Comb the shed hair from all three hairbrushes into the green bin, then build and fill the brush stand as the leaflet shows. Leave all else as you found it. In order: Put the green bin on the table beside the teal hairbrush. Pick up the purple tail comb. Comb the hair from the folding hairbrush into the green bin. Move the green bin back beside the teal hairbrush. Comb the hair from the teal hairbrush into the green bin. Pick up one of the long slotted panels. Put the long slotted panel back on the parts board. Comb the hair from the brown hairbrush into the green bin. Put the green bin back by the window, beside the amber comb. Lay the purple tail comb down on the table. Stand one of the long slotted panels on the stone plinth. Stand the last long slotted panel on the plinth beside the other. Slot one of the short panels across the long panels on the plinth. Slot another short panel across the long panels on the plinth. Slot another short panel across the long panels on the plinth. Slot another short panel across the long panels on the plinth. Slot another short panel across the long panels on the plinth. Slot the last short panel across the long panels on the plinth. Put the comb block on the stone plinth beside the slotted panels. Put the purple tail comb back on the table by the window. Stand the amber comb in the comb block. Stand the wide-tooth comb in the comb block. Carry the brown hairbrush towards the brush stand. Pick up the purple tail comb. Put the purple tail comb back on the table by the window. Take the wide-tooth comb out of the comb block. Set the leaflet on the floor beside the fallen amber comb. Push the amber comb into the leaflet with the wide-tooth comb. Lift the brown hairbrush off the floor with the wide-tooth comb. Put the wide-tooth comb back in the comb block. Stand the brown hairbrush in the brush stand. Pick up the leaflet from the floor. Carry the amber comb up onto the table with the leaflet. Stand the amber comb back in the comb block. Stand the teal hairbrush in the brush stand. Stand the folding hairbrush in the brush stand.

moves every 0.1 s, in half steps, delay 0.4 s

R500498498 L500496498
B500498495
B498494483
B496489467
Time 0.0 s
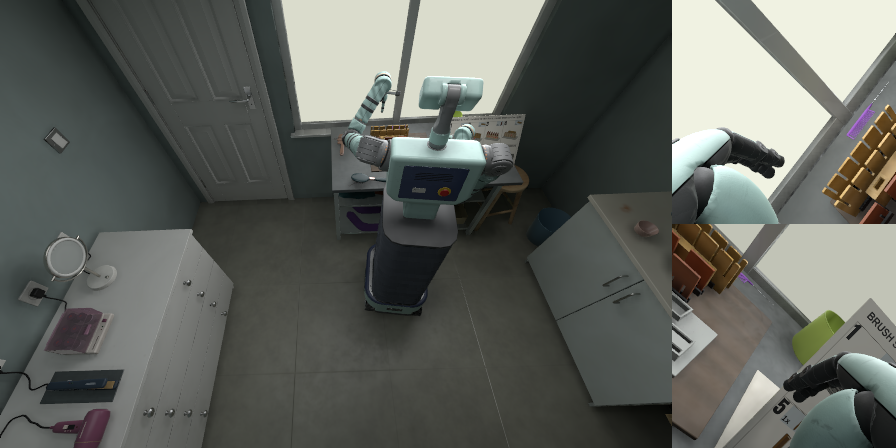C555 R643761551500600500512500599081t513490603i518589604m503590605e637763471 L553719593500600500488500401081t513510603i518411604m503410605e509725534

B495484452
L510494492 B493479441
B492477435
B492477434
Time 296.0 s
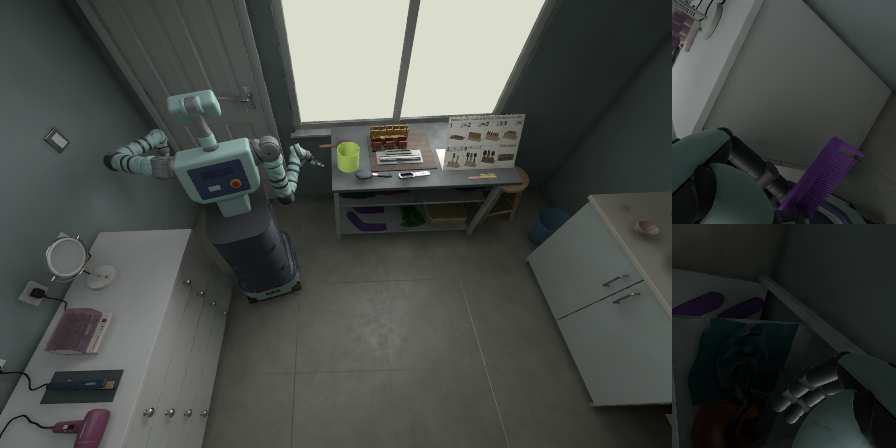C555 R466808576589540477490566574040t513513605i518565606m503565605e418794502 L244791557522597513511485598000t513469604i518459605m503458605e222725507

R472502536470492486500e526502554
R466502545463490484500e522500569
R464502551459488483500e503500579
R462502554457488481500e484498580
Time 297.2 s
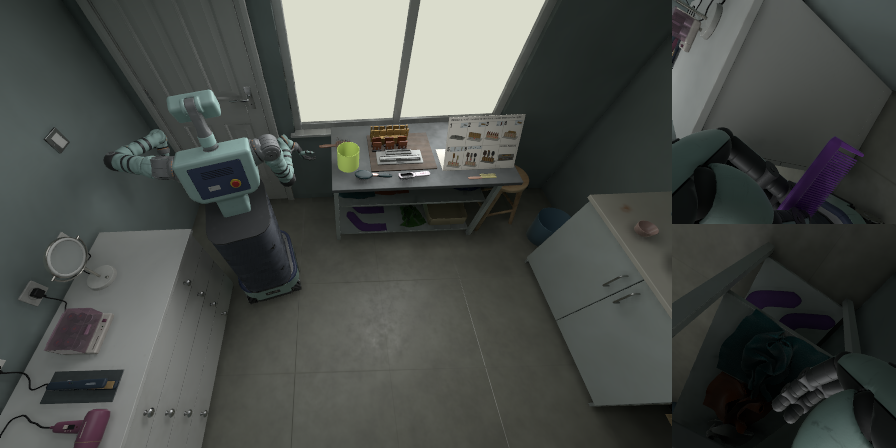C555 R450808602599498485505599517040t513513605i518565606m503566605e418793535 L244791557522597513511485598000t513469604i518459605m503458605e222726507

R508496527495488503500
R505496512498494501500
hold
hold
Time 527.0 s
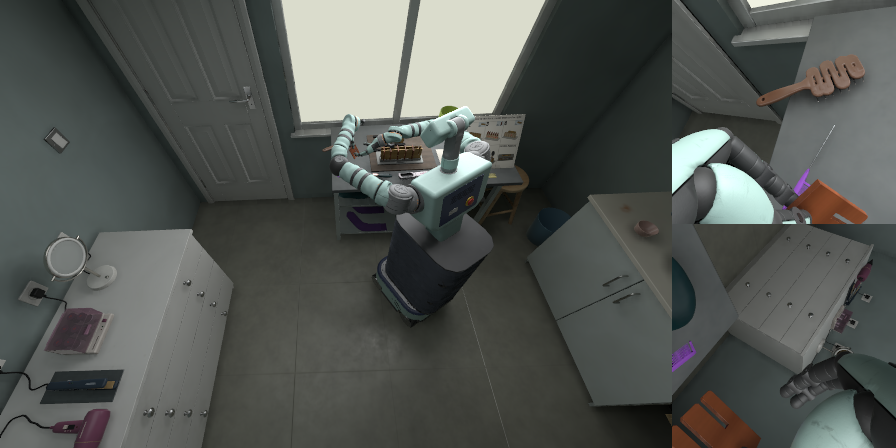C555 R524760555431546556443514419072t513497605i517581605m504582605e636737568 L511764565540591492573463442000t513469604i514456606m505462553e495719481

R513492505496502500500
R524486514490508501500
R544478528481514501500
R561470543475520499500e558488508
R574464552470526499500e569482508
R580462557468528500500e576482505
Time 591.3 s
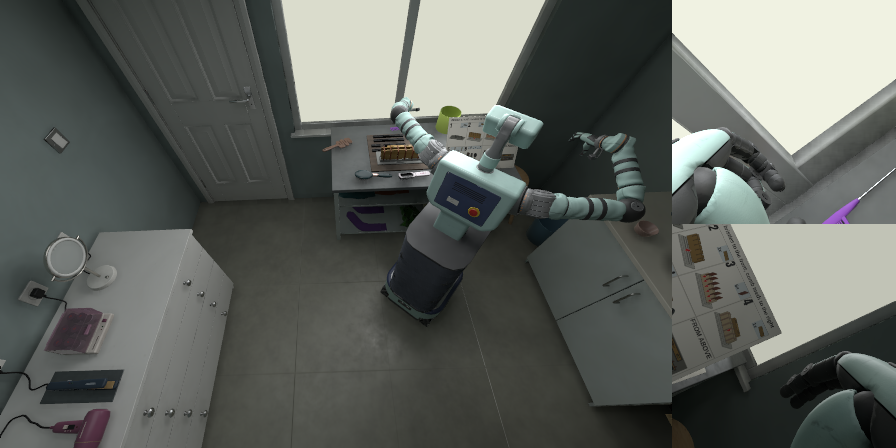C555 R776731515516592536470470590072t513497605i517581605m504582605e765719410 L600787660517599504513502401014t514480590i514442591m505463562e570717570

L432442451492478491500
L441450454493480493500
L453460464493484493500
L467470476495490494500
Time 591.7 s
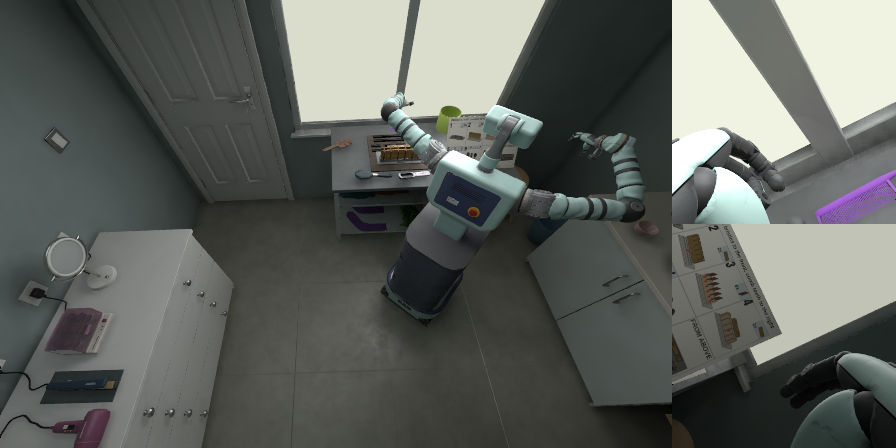C555 R776731515516592536470470590072t513497605i517581605m504582605e765719410 L585775649523597503530496405014t514480590i514442591m505463562e556706560

L481482485497494497500
hold
hold
hold
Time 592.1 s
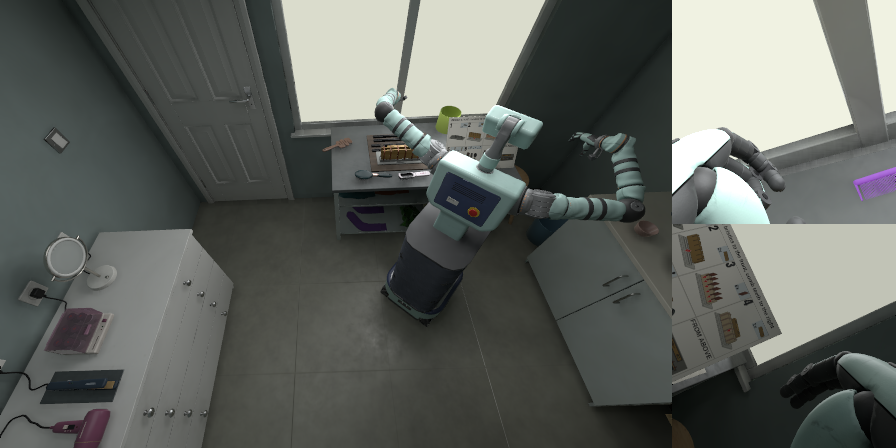C555 R776731515516592536470470590072t513497605i517581605m504582605e765719410 L573764640528596502544489411014t514480590i514442591m505463562e548700549

B501499496
B504496484
B508493468
B512489453
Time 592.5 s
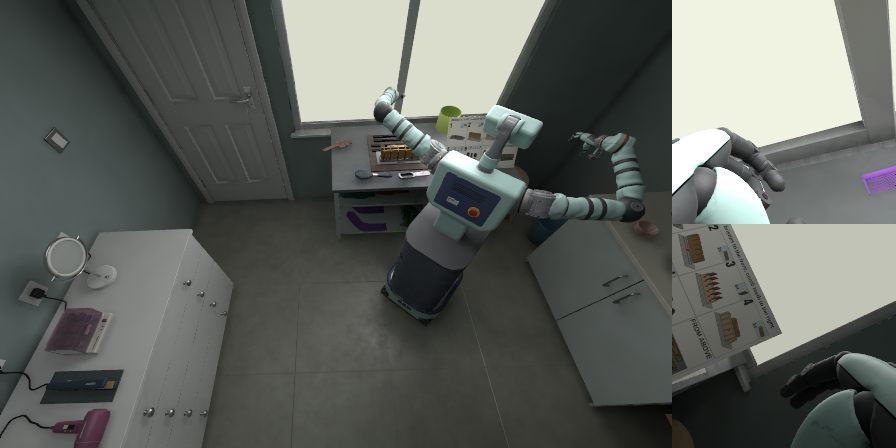C555 R776731515516592536470470590072t513497605i517581605m504582605e765719410 L570763638530596502546487412014t514480590i514442591m505463562e547698547

B516486442
B517485435
B517484433
B516485436
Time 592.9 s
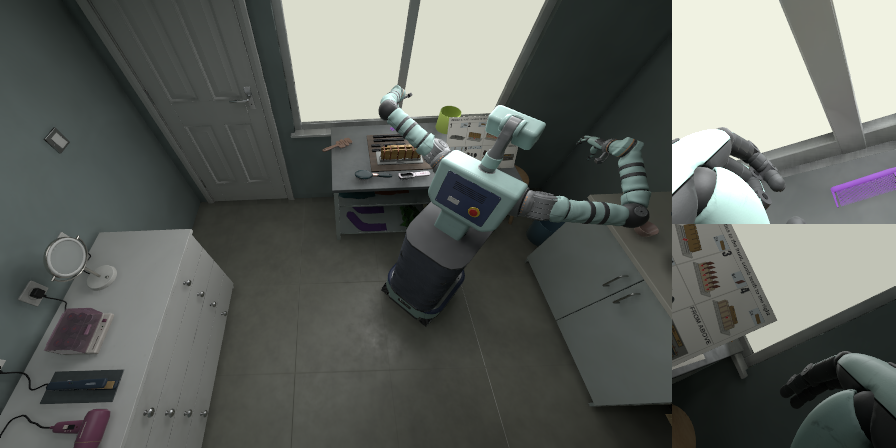C555 R783731505519592535476470592072t513497605i517581605m504582605e765719404 L586763642530595499540487409014t514480590i514442591m505463562e554698552

B515487444
B512489456
B508493471
B503497486
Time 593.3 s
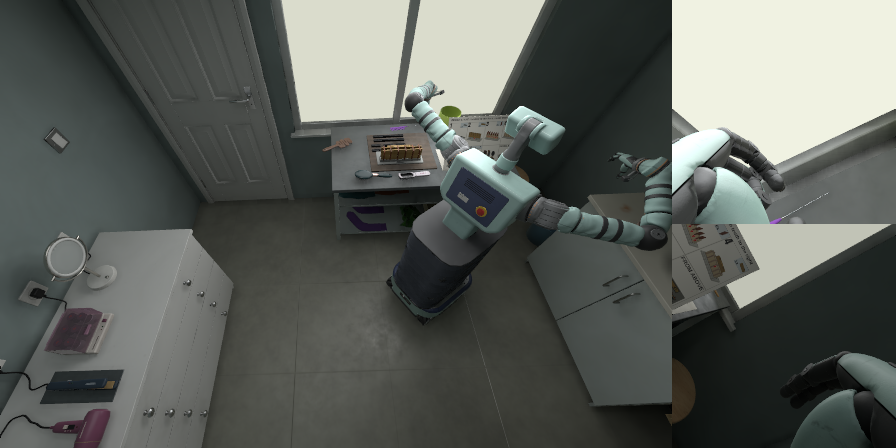C555 R803732475524592531495470595072t513497605i517581605m504582605e765719380 L636763648529596494521487403014t514480590i514442591m505463562e585698565

L493498501 B504501489
L493498501 B509504478
B514506462
B519508448
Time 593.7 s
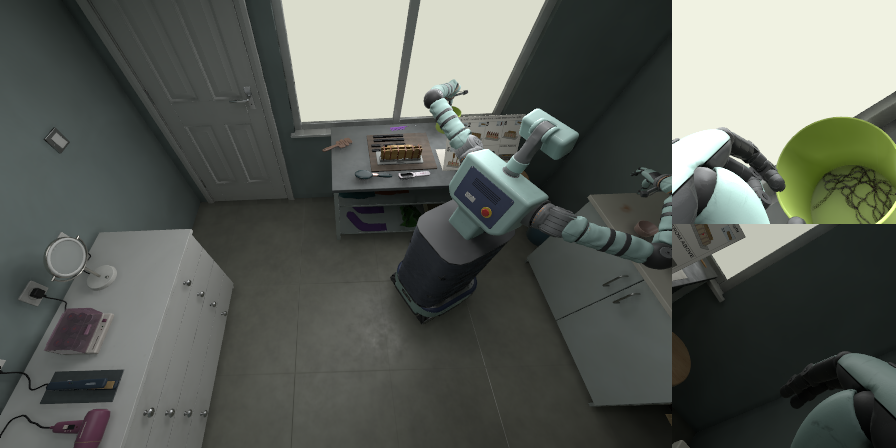C555 R811732455528592528506469595072t513497605i517581605m504582605e761719363 L666762646527596491510487401014t514480590i514442591m505463562e609698571

B524509439
B526509434
B526509433
B524509437
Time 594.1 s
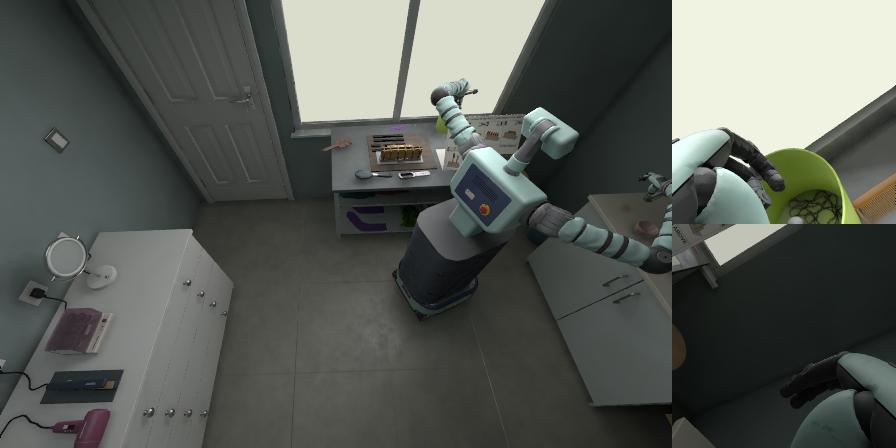C555 R813731445531592525514470594072t513497605i517581605m504582605e758719358 L686762648527595488501487401014t514480590i514442591m505463562e621699576

B521508446
B516506458
B510504473
hold
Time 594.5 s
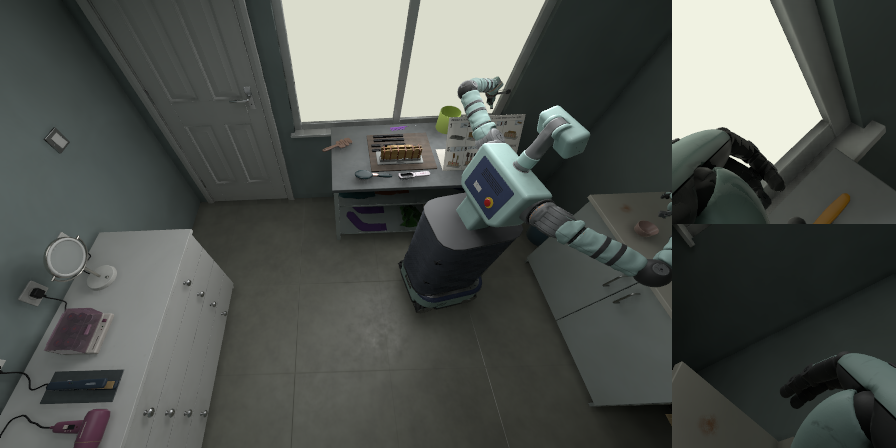C555 R820732421535592518533470590072t513497605i517581605m504582605e747719347 L735763645524596483481487403014t514480590i514442591m505463562e655699588

hold
hold
hold
hold
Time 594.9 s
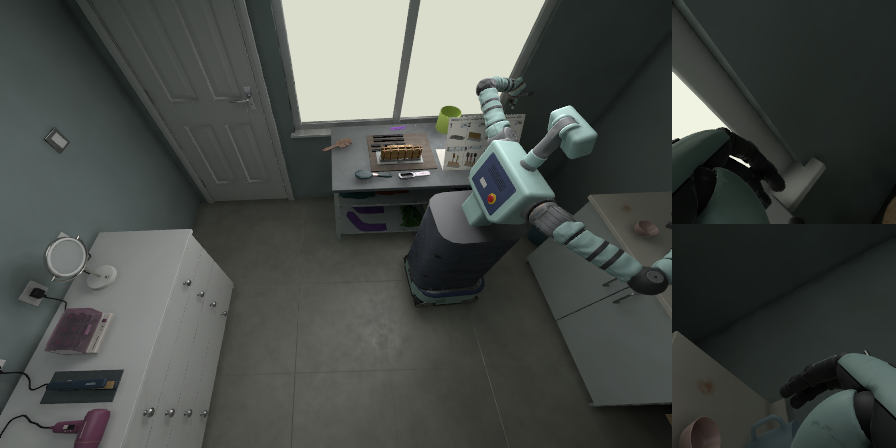C555 R820732407536592515542470586072t513497605i517581605m504582605e738719340 L761763640522596480471487405014t514480590i514442591m505463562e679698591

hold
hold
hold
hold
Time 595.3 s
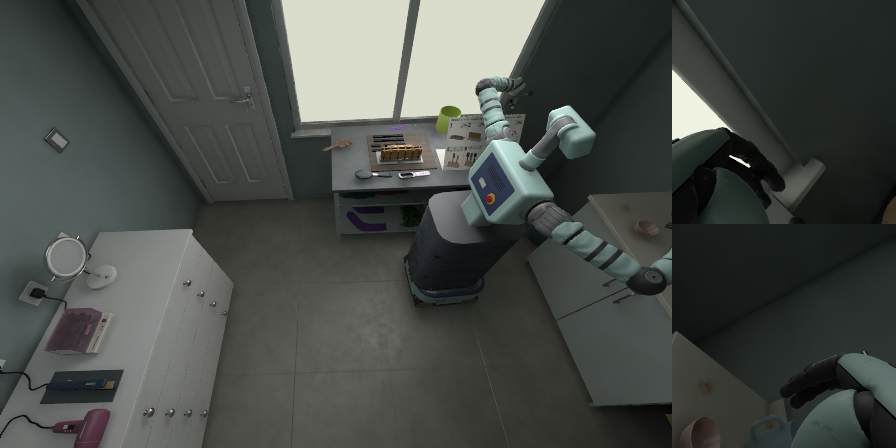C555 R819731407537592515542470586072t513497605i517581605m504582605e738719340 L760762640522596480471487405014t514480590i514442591m505463562e679698591

hold
L492502496504504504500
L484508493508506510500
L470518495511506514500
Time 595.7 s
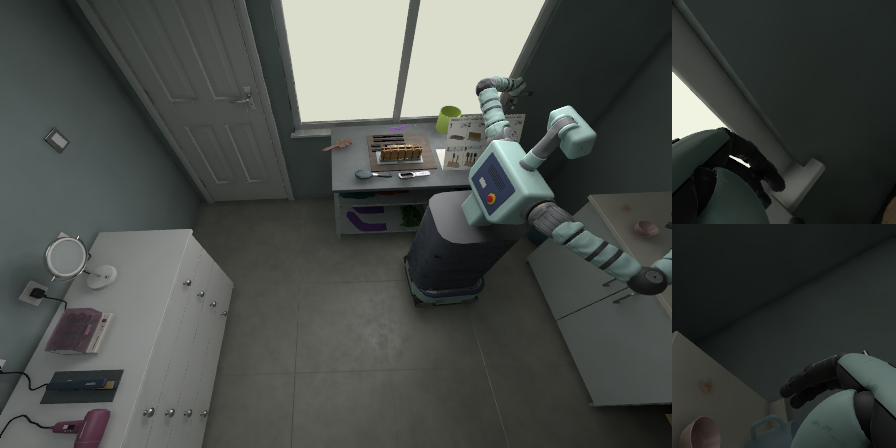C555 R820731407537592515542470586072t513497605i517581605m504582605e738719340 L760762640522596480471487405014t514480590i514442591m505463562e679698591

L456528500515504517500
L441538512513498517500
L433544523511490514500
L428546535510484510500
